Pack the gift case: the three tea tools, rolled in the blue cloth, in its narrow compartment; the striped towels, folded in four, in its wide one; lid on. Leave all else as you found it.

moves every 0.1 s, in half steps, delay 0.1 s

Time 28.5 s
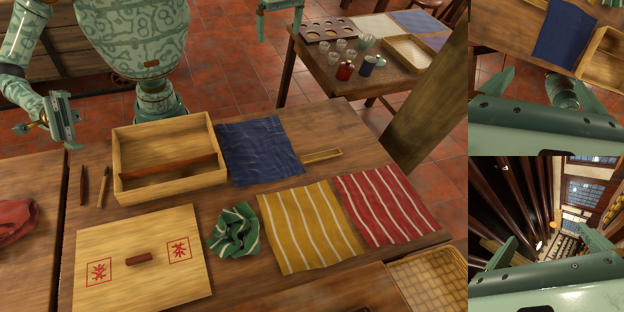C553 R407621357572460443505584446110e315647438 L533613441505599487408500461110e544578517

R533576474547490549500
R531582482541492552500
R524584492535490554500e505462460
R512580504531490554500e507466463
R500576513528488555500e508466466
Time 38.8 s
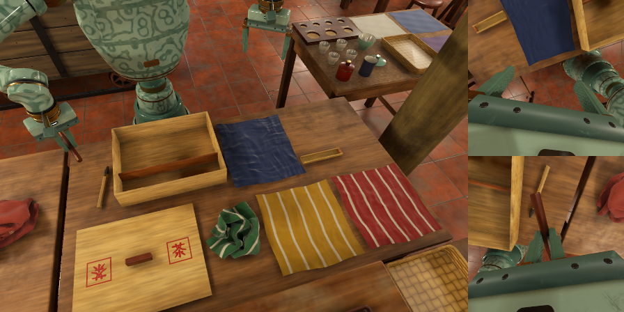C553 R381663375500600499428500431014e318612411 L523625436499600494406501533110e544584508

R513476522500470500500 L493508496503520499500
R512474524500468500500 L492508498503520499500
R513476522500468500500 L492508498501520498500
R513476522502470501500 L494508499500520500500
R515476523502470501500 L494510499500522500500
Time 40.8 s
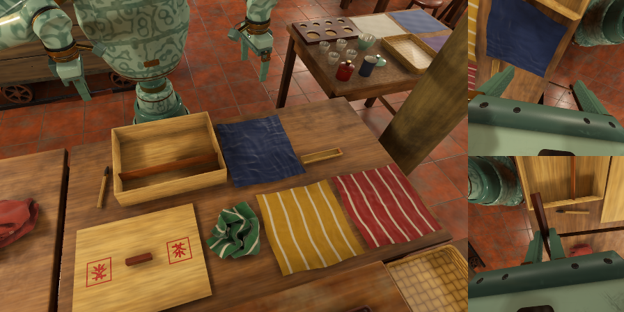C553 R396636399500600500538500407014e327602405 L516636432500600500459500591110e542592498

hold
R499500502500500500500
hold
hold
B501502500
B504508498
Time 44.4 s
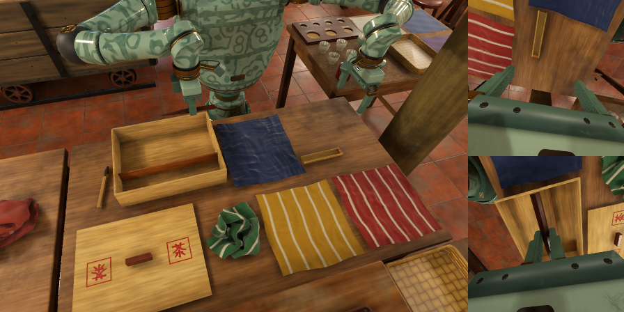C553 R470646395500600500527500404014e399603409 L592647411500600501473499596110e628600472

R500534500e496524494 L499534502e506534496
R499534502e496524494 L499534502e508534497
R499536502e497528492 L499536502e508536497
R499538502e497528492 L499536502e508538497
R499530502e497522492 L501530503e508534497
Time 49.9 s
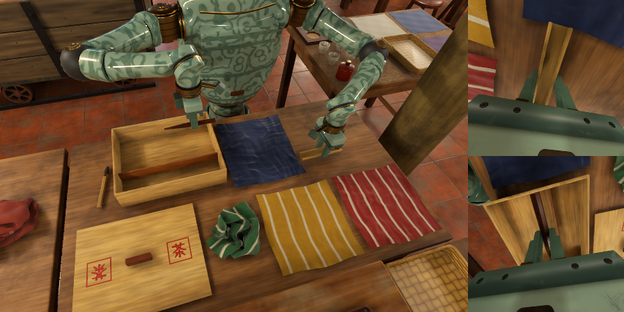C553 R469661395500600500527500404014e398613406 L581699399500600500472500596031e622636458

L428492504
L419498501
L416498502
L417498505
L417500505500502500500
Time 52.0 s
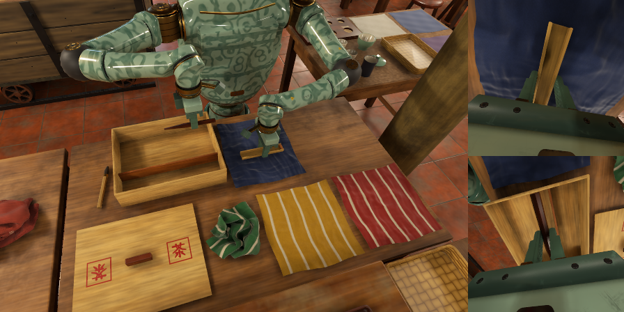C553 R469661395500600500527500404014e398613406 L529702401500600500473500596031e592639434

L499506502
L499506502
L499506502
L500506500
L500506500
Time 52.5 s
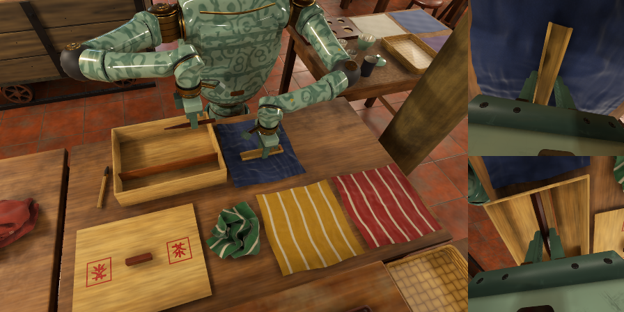C553 R469661395500600500527500404014e398613406 L529704401500600500473500596031e592640434

L499506502
L499506502
L502506501
L499498502
hold
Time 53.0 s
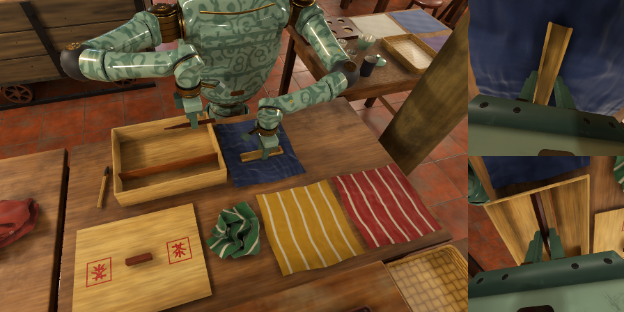C553 R469661395500600500527500404014e398613406 L529705400500600500473500596031e592641434

L500500500
L502500501
hold
hold
L500500500500500500515
hold
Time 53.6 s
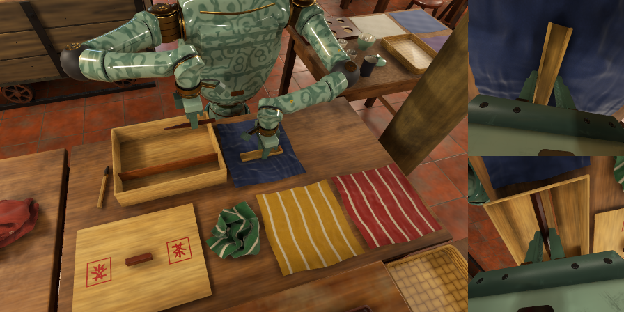C553 R469661395500600500527500404014e398613406 L529705401500600500473500596031e592641434

hold
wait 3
R502500501 L504478502
R506502501 L505458503
R506502501 L505450503
R510502503 L510452503
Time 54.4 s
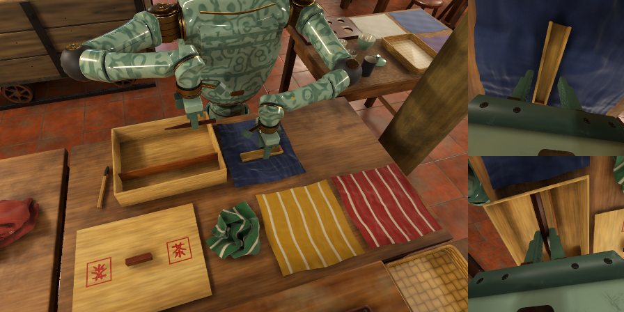C553 R470661395500600500527500404014e399613405 L529702401500600500473500596046e593638434

R530510502 L536456505
R555518503 L562460507
R566520502 L574462509
R565520504 L576462510
R563520503 L574462509
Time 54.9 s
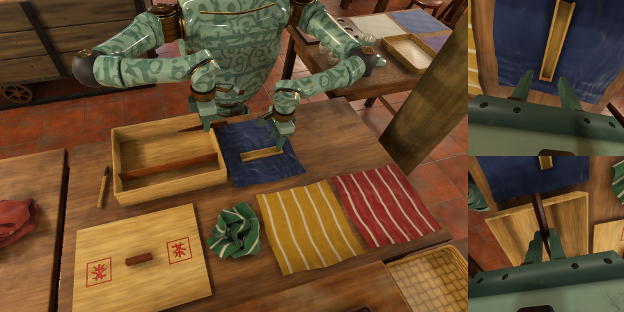C553 R481665396500600500527500404014e408614399 L541689402499600500473500596046e604630438

R563520503 L574462509
R563520503 L574462509
R563520503 L574460509
R563520503 L574460509
R562522502 L570464509
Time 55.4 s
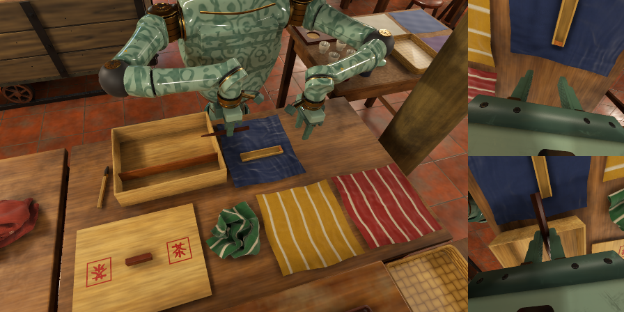C553 R498671396500600500527500404014e426617393 L562678405499600500473500596046e618623450

R556532504 L557474507
R550540508 L542484506
R546546508498500499500e546540499 L534488504
R546548508 L532488503
R546546508 L534488504
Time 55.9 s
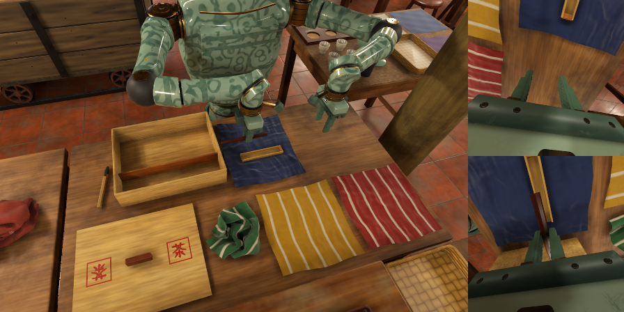C553 R512679398500600500527500404014e442624391 L576672406499600500473500596046e625619460

R546546508 L534488504
R546546508 L534488504
R541542507 L531488505
R524526506 L519492503
R508508502
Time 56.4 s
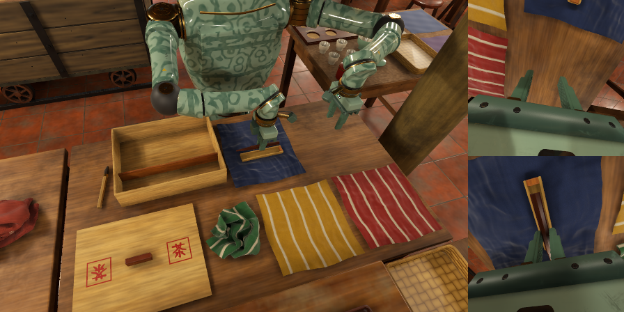C553 R526694400500600500527500404014e454633393 L586669407499600500473500596046e628618465

hold
L497500501
hold
hold
R499498502
hold
R499498502 L499498502
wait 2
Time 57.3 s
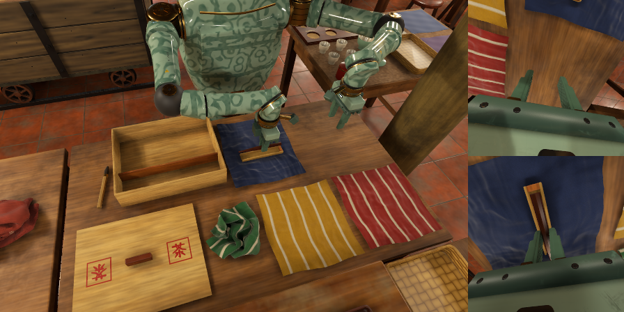C553 R528695400500600500527500404014e455634394 L587668407500600500473500596046e629618465

hold
R497508501
R496518503 L499500502
R495522504
R495522504
R495522504
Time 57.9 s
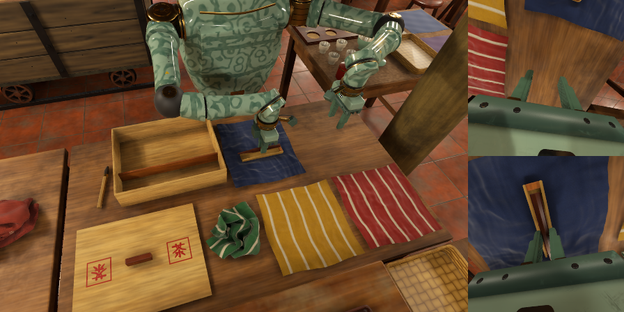C553 R527698401500600500527500404014e455636394 L587668407500600500473500596046e629618466

R496520503
hold
R499502502
hold
hold
R500500500500500500512
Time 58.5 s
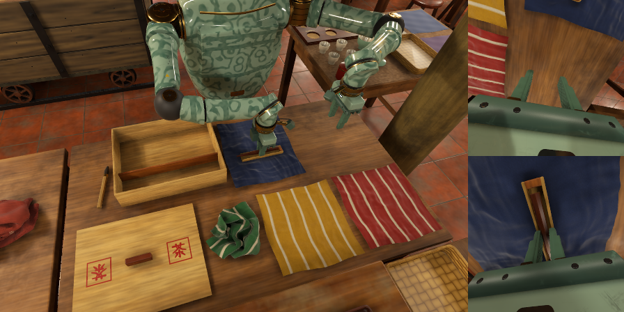C553 R526702401500600500527500404014e454639395 L587668407500600500473500596046e629618466

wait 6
R499498502
hold
hold
R498480499
R496460500
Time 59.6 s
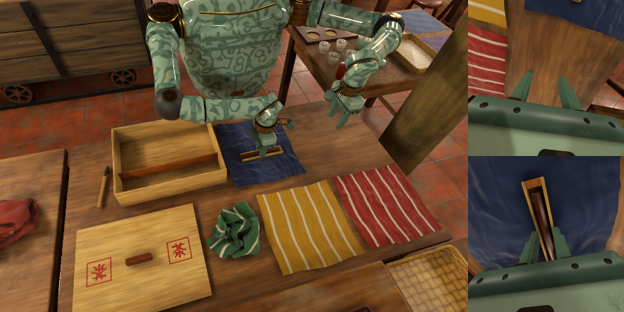C553 R526702401500600500527500404026e454639395 L587668407500600500473500596046e629618466

R493454501
R489454499500502500503
R470452493500510500500
R449450490502518501505
R439448487502522501500
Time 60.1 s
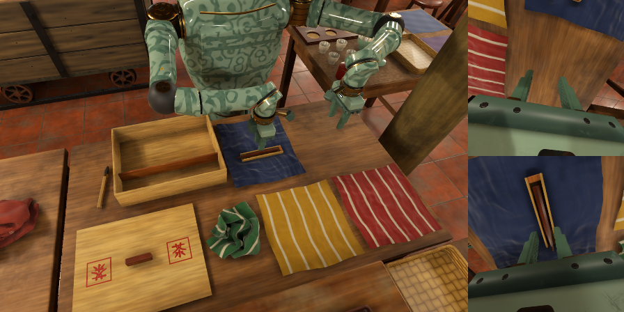C553 R523690400500600500523500403029e450630392 L587669407499600500473500596046e629618466

R438448486500522500503e438462498
R437448488500522500500e438464502
R435450487502524501500e436462506
R429468484501526503500e430472509
R424490481501530503500
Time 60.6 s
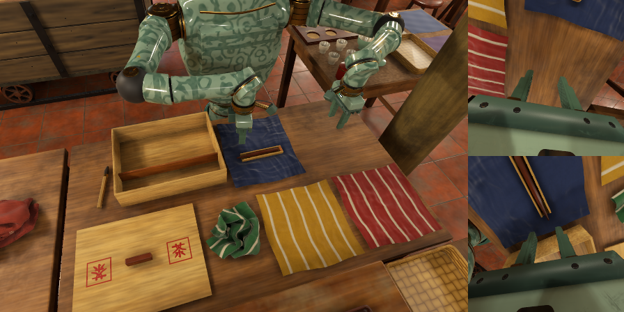C553 R507677397501600500505500400035e433619392 L587668407499600500473500596046e629618466

R420500481502532501500
R420500481500530500500
R420500481500530500500
R420500481500532500500
R420500481499532502500
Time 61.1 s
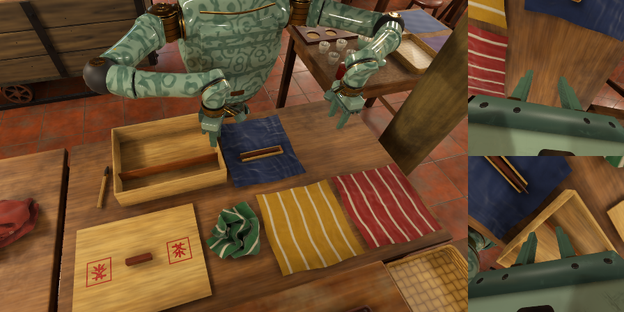C553 R484675391500600500473500404035e411617398 L587668407499600500473500596046e629618466

R420498481501530503500
R420498481502530501500
R421500482500530500500
R421500482500530500500
R422498481500530500500
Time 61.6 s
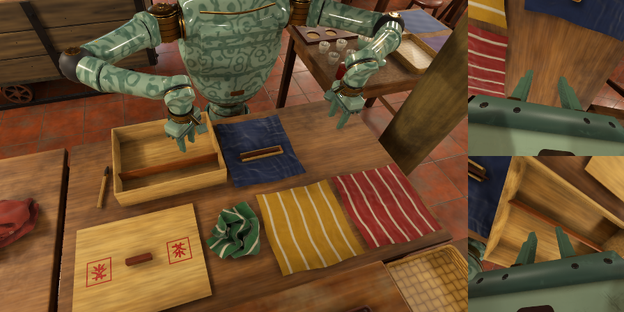C553 R464675386500600501448501414035e393617409 L587668407499600500473500596046e629618466

R421498480499530502500
R420500481499530502500
R420500481500532500500
R421500482500530500500
R421500482499530502500
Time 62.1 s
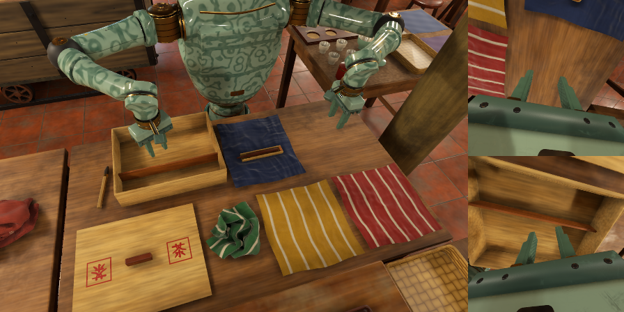C553 R440675379501600500424501435035e381618422 L587668407500600500473500596046e629618466

R420498481499530502500
R420498481500530500500
R421500482500532500500
R422500481500532500500
R422502481499530502500
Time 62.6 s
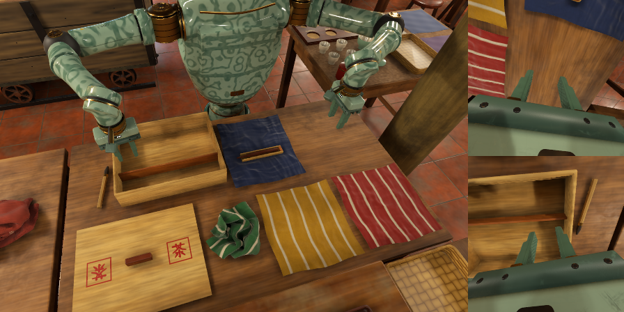C553 R418675374501600500408501461035e374619432 L587668407500600500473500596046e629618466

R428514483499526502500
R434526484500522500500
R438532484500520500500
R442532486499518502500
R462530492499512502500
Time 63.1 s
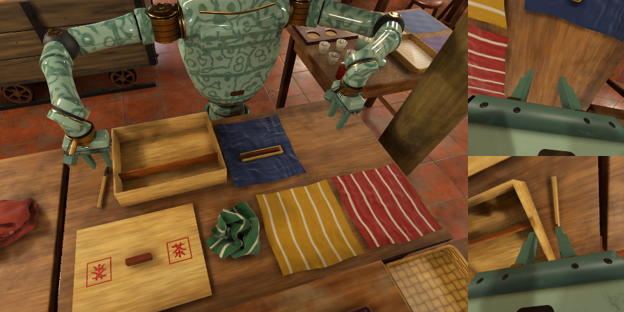C553 R398680369501600501401501484035e372620436 L587668407500600500473500596046e629618466

R486528497
R496528498
R498528499500502500500
R496528500
R496526500
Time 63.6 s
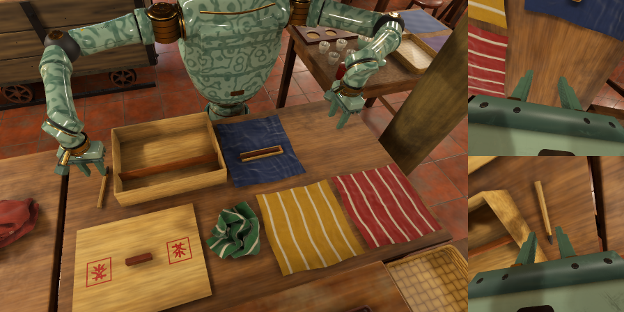C553 R393688367500600501401500490035e372621435 L587668407500600500473500596046e629618466

R500516500
hold
hold
hold
R499514497497502501500
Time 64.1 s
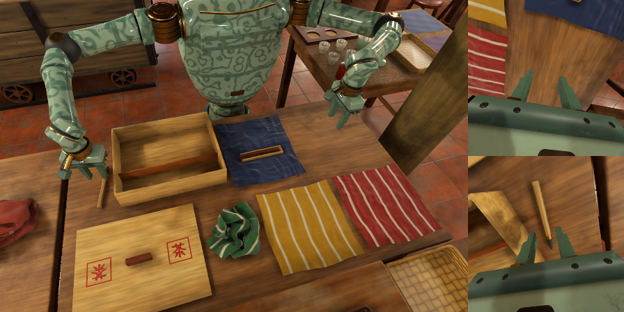C553 R392692367500600501400500491035e373622435 L587668407500600500473500596046e629618466

R500528496
R502534496
R501534498
R501534498
R502530496
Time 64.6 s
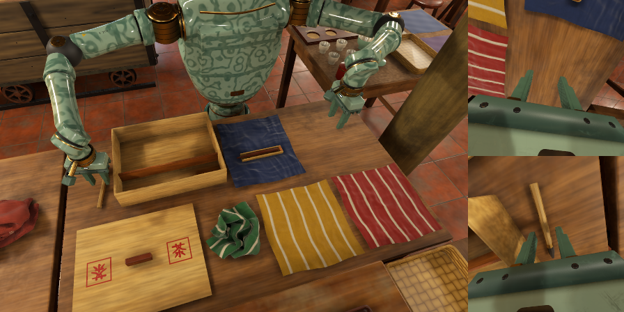C553 R393700366500600500400500491035e374623433 L587668407500600500473500596046e629618466

R501518498
hold
hold
R500498500
R500500500500502500500
R500502500
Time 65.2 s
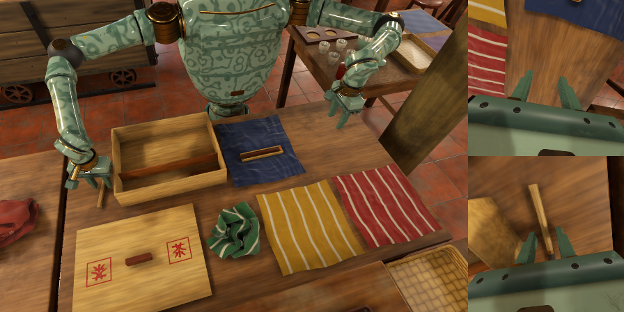C553 R393704365500600500400500492035e375624431 L587668407500600500473500596046e629618466

R500504500
R500506500
R499506502
hold
hold
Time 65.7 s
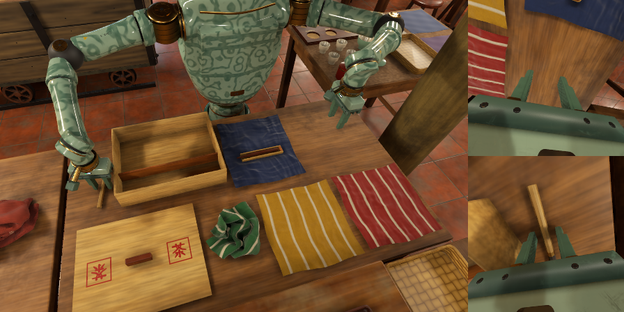C553 R393706365500600500400500492035e375625431 L587668407500600500473500596046e629618466

hold
R500498500500500500494
hold
hold
R502500501499500502494
hold
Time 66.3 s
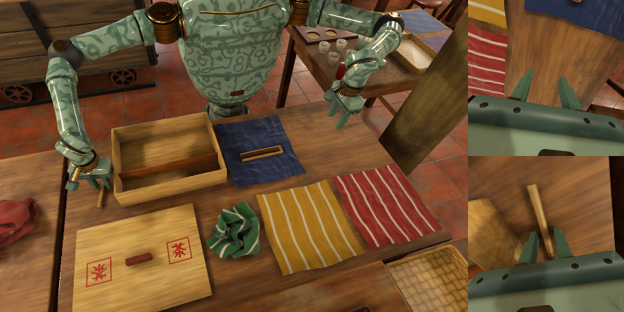C553 R393705365500600500400500492029e375625431 L587668407500600500473500596046e629618466

R499500502500500500494
hold
R499498502498500499494
hold
R500498500500500500495
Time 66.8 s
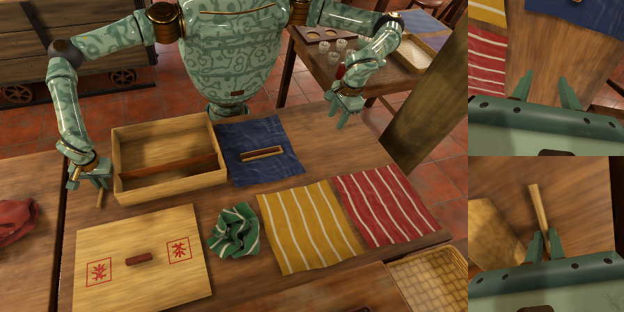C553 R393706366500600499400500492014e375625431 L587668407500600500473500596046e629618466

hold
hold
hold
hold
R499470502
R499440502
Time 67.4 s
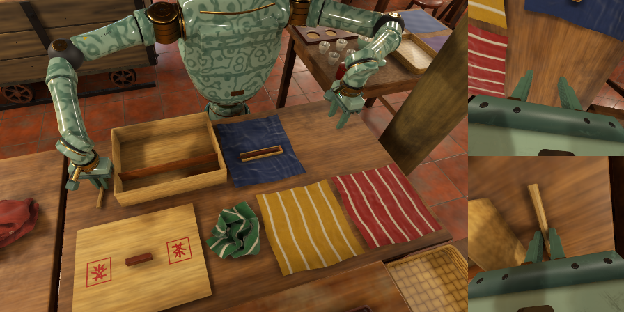C553 R393705365500600499400500492014e375625431 L587668407500600500473500596046e629618466

R499430502
R499430502
R499432502
R504434502501498498500
R525442508501490498500
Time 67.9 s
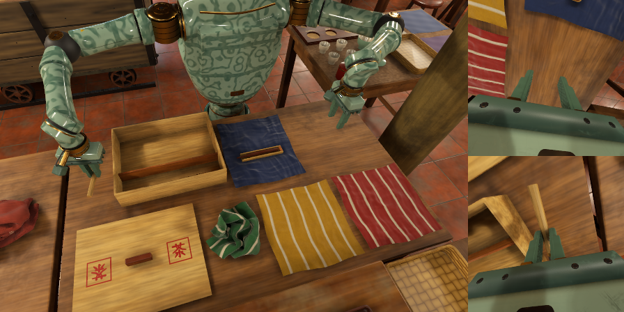C553 R392686366500600499400500492014e373621435 L587668407500600500473500596046e629618466

R547454517502480501500
R557460520502476501500
R559464521503474499500
R568478521503472499500
R579494520501470498500e508494479
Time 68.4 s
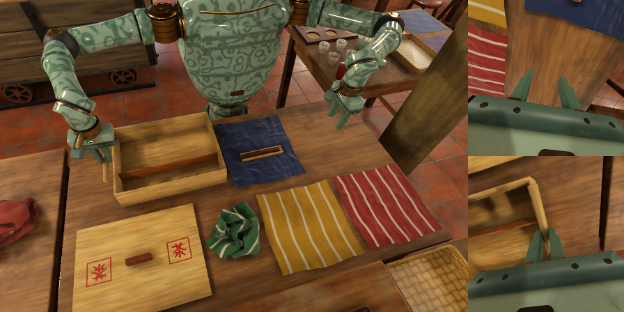C553 R406674370500600500404500472014e373619435 L587668407500600500473500596046e629618466

R582502519500468500500e512492477
R582500519500468500500
R581500521501468498500
R579500520501468498500
R581500521500468500500
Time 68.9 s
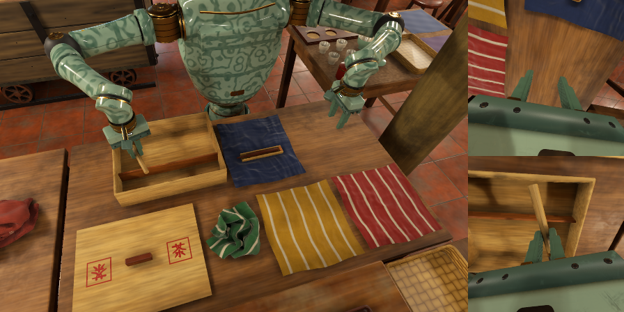C553 R429674376500600500417500444014e376618428 L587668407500600500473500596046e629618466

R581500521500468500500
R581500521500468500500
R579500520501468498500
R582500519501468498500e544492453
R582500519500468500500
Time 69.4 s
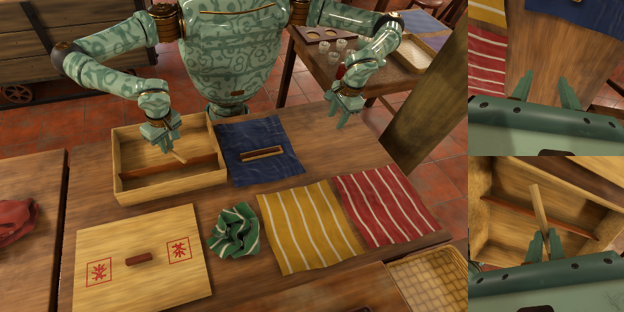C553 R449674381500600500436500423014e385618416 L587668407500600500473500596046e629618466

R581500521500468500500
R581500521500468500500
R581500521498470499500
R581500521499470497500
R579500520501468498500
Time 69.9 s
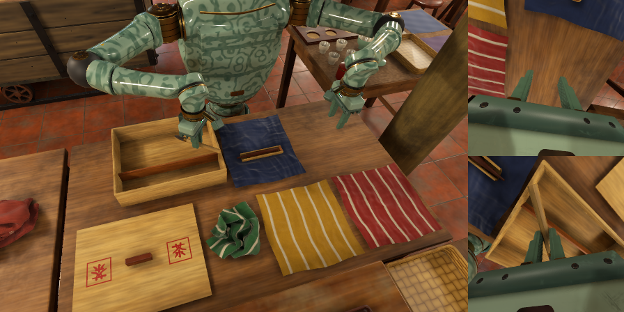C553 R472675387499600500462500407014e401617403 L587668407500600500473500596046e629618466

R581500521500468500500
R581500521500468500500
R579500520500468500500
R579500520501468498500
R579502520499470497500
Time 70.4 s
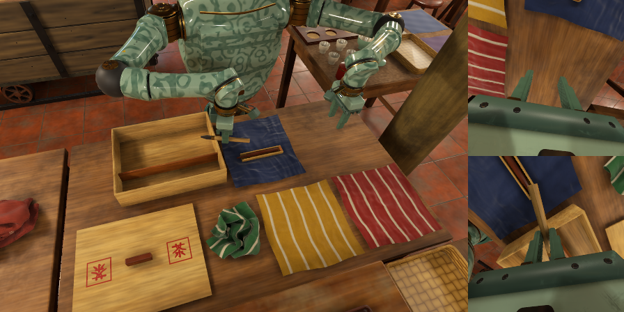C553 R494675393499600500492500400014e422617394 L587668407500600500473500596046e629618466

R570514518498476499500
R558526514500480500500
R554532512501482498500
R554534512499482497500
R554534512498482499500
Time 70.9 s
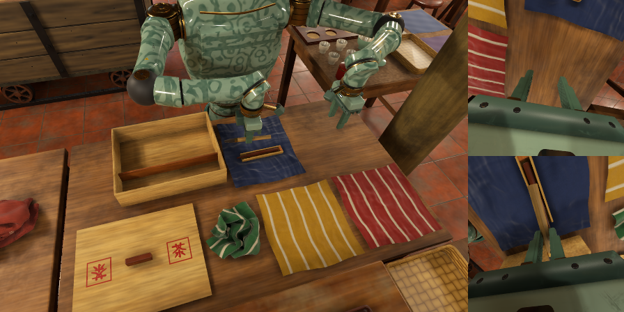C553 R514681398500600501517501401014e441622391 L587668407500600500473500596046e629618466

R550532512498484499500
R537532507500490500500
R521534504e521534506
R512534504
R510532503498500499500
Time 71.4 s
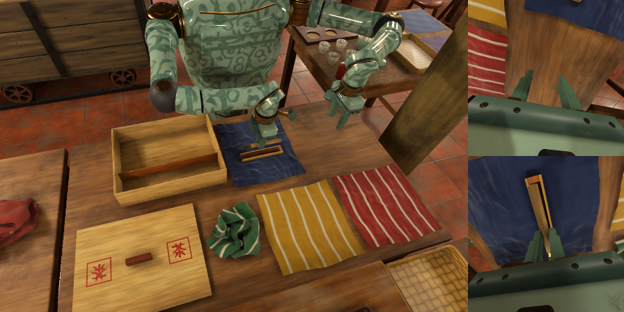C553 R525691400499600501527501404014e453630393 L587668407500600500473500596046e629618466

R508520502
hold
hold
hold
R496510498
R495520497
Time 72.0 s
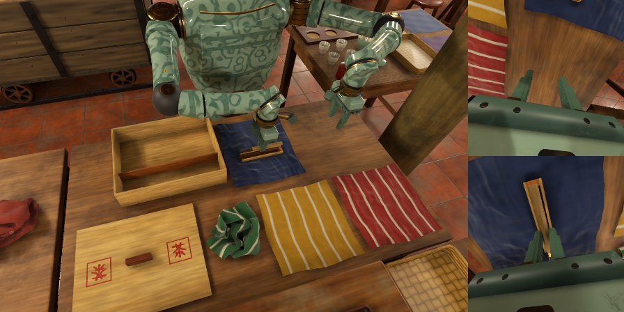C553 R526694400500600500527500404014e454634393 L587668407500600500473500596046e629618466

R495522497
R495520497
R496512498
hold
hold
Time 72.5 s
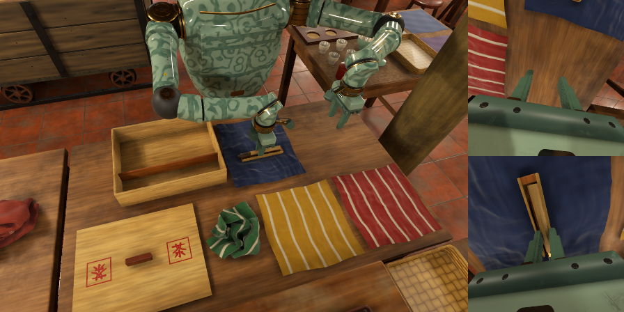C553 R525700399500600500527500404014e453637394 L587668407500600500473500596046e629618466

R499500502
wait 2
R500502500
R500504500
R499504502
R499504502
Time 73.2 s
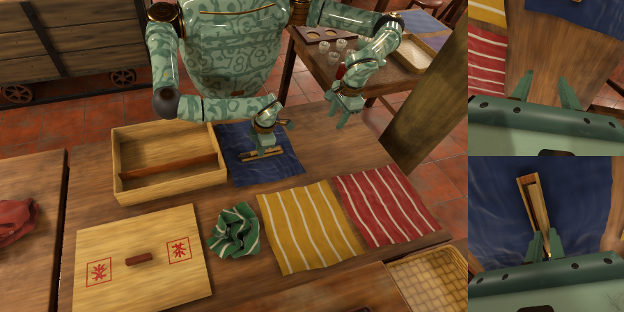C553 R525700399500600500527500404014e453638394 L587668407500600500473500596046e629618466

hold
R500502500
R500504500
R499506502
R499498502
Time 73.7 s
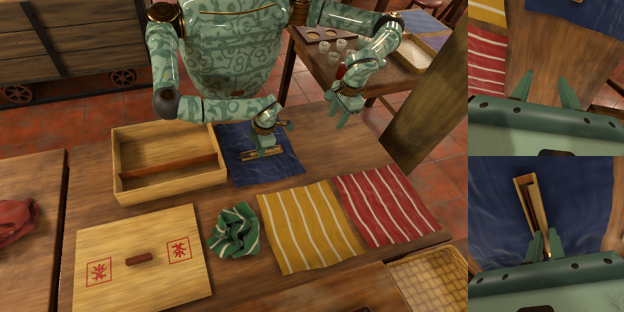C553 R525701399500600500527500404014e453638394 L587668407500600500473500596046e629618466

hold
hold
hold
hold
hold
R500498500500500500510
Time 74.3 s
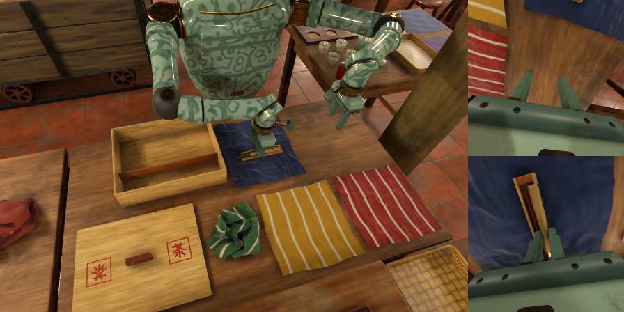C553 R525701399500600500527500404014e453638394 L587668407500600500473500596046e629618466

R499498502500500500508
hold
R500500500
R500500500
hold
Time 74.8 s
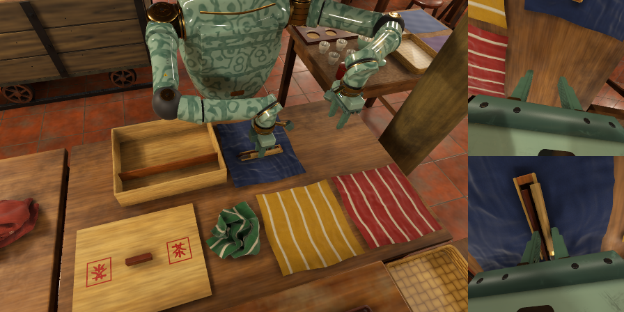C553 R525701399500600500527500404022e453638394 L587668407500600500473500596046e629618466

hold
hold
hold
R499486502 L488506492
R499472502 L479514485
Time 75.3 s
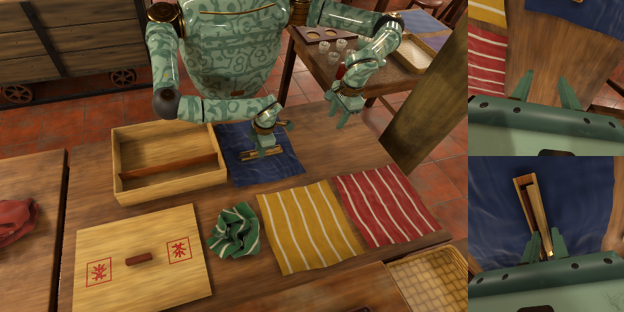C553 R525701399500600500527500404022e453638394 L587668407500600500473500596046e629618466

R500466500 L475516483
R499468497500500500506 L472518481
R490480484 L461526476
R482492469500500500511 L449534467
R478498460 L442538464
